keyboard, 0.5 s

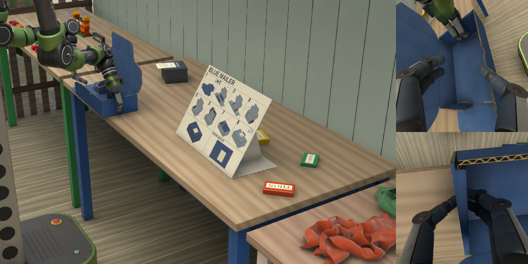R -339 962 2333, 10 99 12, -52 -5 85, 6, tips 0 -12 145, 12 11 146, -12 11 147. L -466 862 2458, 68 59 -44, -72 66 -22, 55, tips 0 35 145, 12 -36 146, -12 -37 147. Base. Camera 995, 0 42 91, 100 0 0

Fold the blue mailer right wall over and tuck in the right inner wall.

R> d13 s42 q1 x6 thumb 0 14 -9 index 0 -13 -7 middle 0 -13 -7 L> a62 f4 w5 i9 e29 l12 thumb 0 4 1 index 0 -1 0
